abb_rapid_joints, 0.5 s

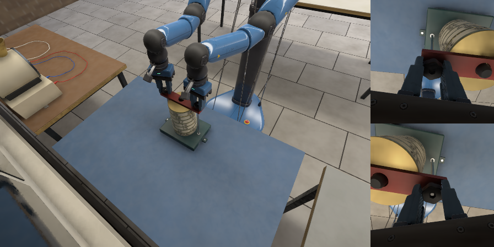R joints -8 48 57 0 -105 168, 686 -125 255, 0 0 -100, 36 -93 0, 31. L joints -16 53 49 0 -102 -168, 685 45 254, 0 0 -100, -7 -100 0, 30. Torso joints 738. Base. Camera 1089 318 800, -44 -39 -81, -58 81 -8
T_ROB_R: MoveAbsJ [-8.5,48.3,57.2,0.2,-105.3,167.7], vmax, fine, tool0;
T_ROB_R: g_MoveTo 30.7;
T_ROB_L: MoveAbsJ [-15.8,52.5,48.9,0.1,-101.6,-168.2], vmax, fine, tool0;
T_ROB_L: g_MoveTo 29.7;
Set_torso [738.2];
Set_base [0.0,0.0,0.0];

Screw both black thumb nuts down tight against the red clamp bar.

T_ROB_R: MoveAbsJ [-8.4,48.7,56.4,0.0,-105.3,167.6], vmax, fine, tool0;
T_ROB_R: g_MoveTo 41.7;
T_ROB_L: MoveAbsJ [-15.7,52.7,48.5,0.1,-101.4,-168.2], vmax, fine, tool0;
T_ROB_L: g_MoveTo 41.7;
Set_base [-0.2,0.1,0.0];
